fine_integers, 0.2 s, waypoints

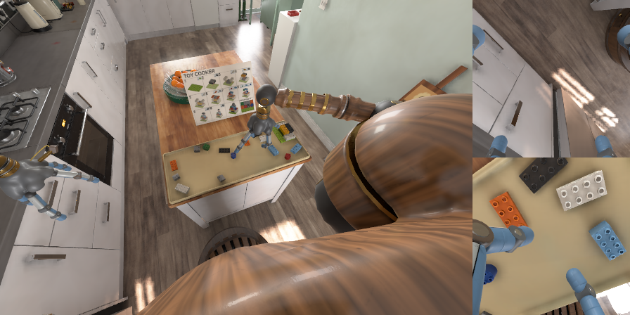R 534 -360 83, 0 0 -100, -98 -20 0, 65, tips 0 -43 179, 144 0 160, 0 42 179, -145 0 158. L 579 503 163, 0 0 -100, 0 -100 0, 195, tips 0 110 179, 110 0 179, 0 -110 179, -110 0 179. Camera 98 -28 765, 48 -22 -85, -42 -91 0
53400,-35980,8332,24306,-19850,54,6520,0,-4258,17898,14357,-13,15981,41,4222,17856,-14543,1,15801,57881,50304,16290,-31405,-8,40,19540,0,10972,17885,10973,3,17884,0,-10971,17885,-10983,3,17879

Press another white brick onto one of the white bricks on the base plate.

52678,-31041,8170,24960,-19145,11,6796,0,-4339,17925,14603,-13,15720,41,4421,17906,-14615,1,15731,57903,50315,16257,-31409,-5,23,19540,0,10972,17885,10973,3,17884,0,-10972,17885,-10983,3,17879
